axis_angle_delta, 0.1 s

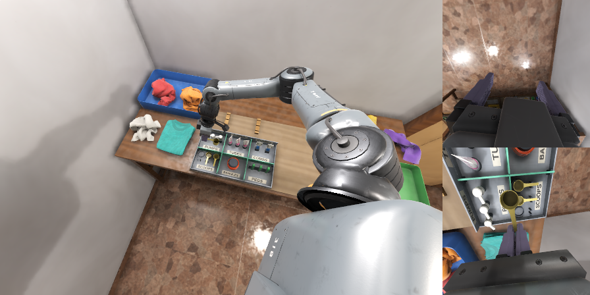R 466 -378 166, 10 19 -98, -37 92 14, 7. L 300 400 179, 0 0 -100, 100 0 0, 94. Base. Camera 190 -54 931, 21 -38 -90, -87 -48 0

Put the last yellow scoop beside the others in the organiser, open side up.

right position: 0.0 3.2 -1.9; rotation: -0.21 -0.09 0.97 19.5; gripper: 0.0
left position: 0.0 0.0 0.0
base: 0.0 0.0 0.0
